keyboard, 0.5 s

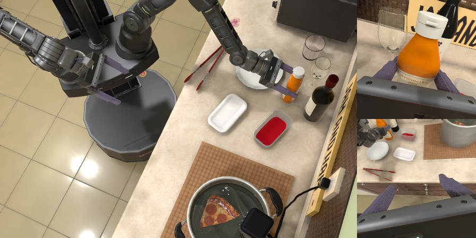R -302 1186 622, 66 74 -12, -18 0 -98, 110. L 350 1395 704, 87 34 -36, -39 0 -92, 79. Camera 1491, -8 92 38, 100 8 0

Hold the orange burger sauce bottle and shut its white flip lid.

L> f2 s1 z31
